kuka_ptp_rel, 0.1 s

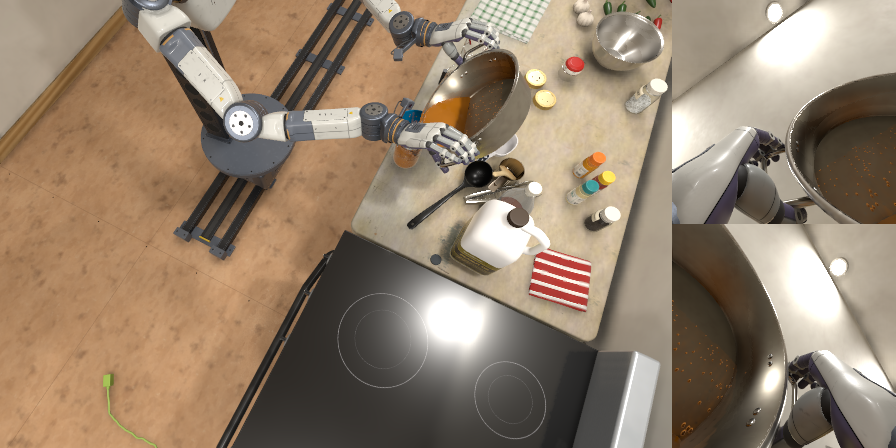R joints 58 24 -45 58 -59 -35 91, 867 -299 148, 87 -34 -35, 39 4 92, 81, tips 15 -1 125, 21 96 126, 4 93 127, -12 91 122, -27 92 108. L joints 62 7 -58 56 -61 -33 113, 846 6 146, 91 -19 -36, -37 -3 -93, 73, tips 15 -6 125, 21 -98 125, 4 -89 126, -12 -88 122, -27 -89 109. Torso joints 672. Base. Camera 759 -788 918, -12 30 -95, 93 36 0

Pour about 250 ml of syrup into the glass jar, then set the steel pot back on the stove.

R: GRIP(66.0)
L: GRIP(57.3)
